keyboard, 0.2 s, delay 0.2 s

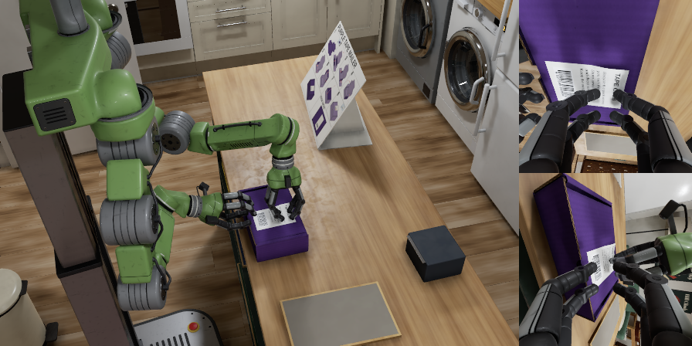R -94 1136 1135, 87 44 23, 45 -89 1, 21, tips 18 -19 147, 18 19 147, -18 19 147, -18 -19 146. L 11 1150 1142, 0 96 -27, 97 7 24, 18, tips 18 18 147, 18 -15 147, -18 -15 146, -18 15 146. Base. Camera 2112, -4 66 75, 100 5 0

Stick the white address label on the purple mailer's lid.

R> r1 index 0 1 0 middle 0 1 1 ring 0 -1 0 L> d1 f1 index 0 -1 0 middle 0 -2 1 ring 0 2 0
